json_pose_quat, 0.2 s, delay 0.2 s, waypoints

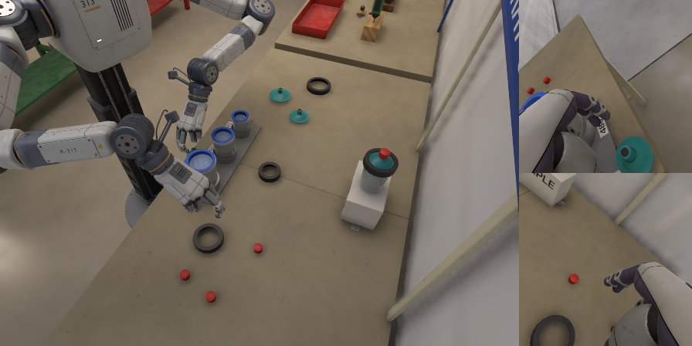R 650 -188 1092, 0 0 -100, 96 29 0, 96, tips 15 -10 124, 24 104 125, 6 105 126, -9 40 66, -21 39 59. L 386 1 985, 0 0 -100, -30 96 0, 75, tips 15 -2 125, 24 -92 126, 6 -91 125, -10 -40 66, -21 -39 59. Base. Camera 1038 -412 1731, -41 47 -78, 76 65 -1
{"right": {"position": [0.650, -0.188, 1.092], "rotation": [0.000, 0.594, 0.805, -0.001], "gripper": 0.096, "thumb": [0.015, -0.010, 0.124], "index": [0.024, 0.104, 0.125], "middle": [0.006, 0.105, 0.126], "ring": [-0.009, 0.040, 0.066], "little": [-0.021, 0.039, 0.059]}, "left": {"position": [0.386, 0.001, 0.985], "rotation": [0.001, -0.150, 0.989, 0.000], "gripper": 0.075, "thumb": [0.015, -0.002, 0.125], "index": [0.024, -0.092, 0.126], "middle": [0.006, -0.091, 0.125], "ring": [-0.010, -0.040, 0.066], "little": [-0.021, -0.039, 0.059]}, "base": [0.000, 0.000, 0.000]}

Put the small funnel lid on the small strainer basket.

{"right": {"position": [0.650, -0.189, 1.092], "thumb": [0.015, -0.011, 0.124], "index": [0.023, 0.105, 0.125], "ring": [-0.010, 0.040, 0.065]}, "left": {"position": [0.389, 0.002, 0.974], "rotation": [0.000, -0.152, 0.988, -0.002], "gripper": 0.054, "thumb": [0.015, -0.012, 0.125], "index": [0.024, -0.081, 0.126], "middle": [0.006, -0.079, 0.126]}}
